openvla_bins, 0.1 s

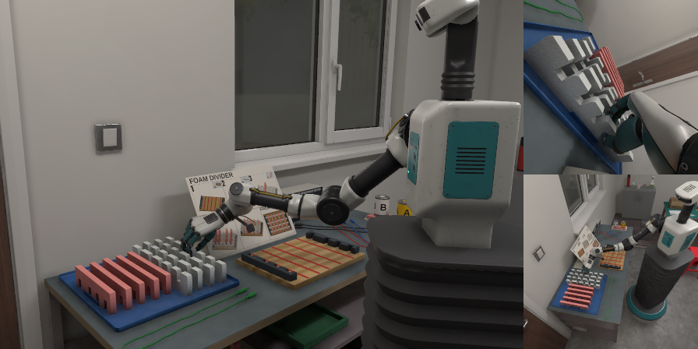R -225 243 1389, -52 80 31, -64 -12 -76, 23, tips 15 28 124, 24 66 126, 6 66 125, -10 40 67, -21 39 59. Base. Camera 568, 1 -98 -19

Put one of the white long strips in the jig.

128 128 128 128 128 128 43 129 133 128 126 123 128 126 123 128 128 128 128 128 128 128 128 128 128
